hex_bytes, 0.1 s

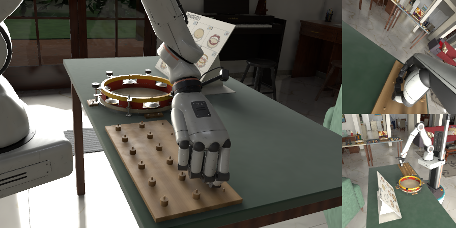R 98 418 642, 0 100 0, 36 0 -93, 10, tips 24 43 155, 25 88 156, 9 62 105, -14 57 93, -30 56 85. Base. Camera 426, 2 38 92, 100 -6 0

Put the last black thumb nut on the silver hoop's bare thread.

800800800800800800F1880682B7F28057DC7EC8008007E38018007E07FB7FF7DE800800800
